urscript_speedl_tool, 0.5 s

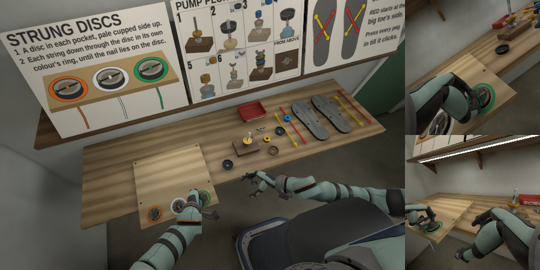R 141 739 230, -71 65 -28, -36 0 93, 39, tips 13 4 105, 12 75 105, 5 37 62. L -45 795 196, 24 97 8, 31 0 -95, 0, tips 15 -33 90, 16 -42 92, 6 -37 56. Base. Camera 802, -4 84 54, 100 4 0

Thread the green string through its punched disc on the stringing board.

speedl(in_tool([0.000, 0.000, 0.000, 0.00, 0.00, 0.00]), a=5) # right
rq_move(132) # right
set_thumb([0.000, 0.000, 0.000]) # right
set_index([0.000, 0.000, 0.000]) # right
set_middle([0.000, 0.000, 0.000]) # right
speedl(in_tool([-0.003, -0.005, 0.007, 0.00, 0.00, 0.00]), a=5) # left
rq_move(253) # left
set_thumb([0.000, 0.000, 0.000]) # left
set_index([0.000, 0.000, 0.000]) # left
set_middle([0.000, 0.000, 0.000]) # left
set_base([0.000, 0.000, 0.000])
